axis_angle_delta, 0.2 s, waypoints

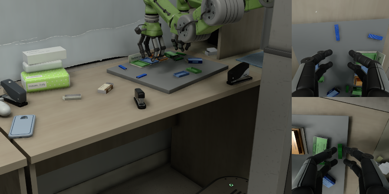R 547 -236 54, -1 0 -100, 4 -100 0, 15, tips 18 -16 146, 18 15 147, -18 15 147, -18 -16 147. L 480 60 91, 0 0 -100, 100 -9 0, 41, tips 18 29 147, 18 -28 147, -18 -28 147, -18 28 146. Base. Camera -645 1334 625, 62 -68 -39, -74 -67 1

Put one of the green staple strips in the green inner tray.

right position: 0.0 0.0 0.0; rotation: 0.34 -0.51 -0.79 0.9; gripper: 1.4; thumb: 0.0 0.0 0.0; index: 0.0 0.0 0.0; middle: 0.0 0.0 0.0; ring: 0.0 0.0 0.0
left position: 0.1 -0.1 0.0; rotation: -0.17 -0.04 -0.98 0.9; gripper: 4.0; thumb: 0.0 -0.2 0.0; index: 0.0 0.1 -0.1; middle: 0.0 0.0 0.0; ring: 0.0 -0.2 0.0
base: 0.0 0.0 0.0
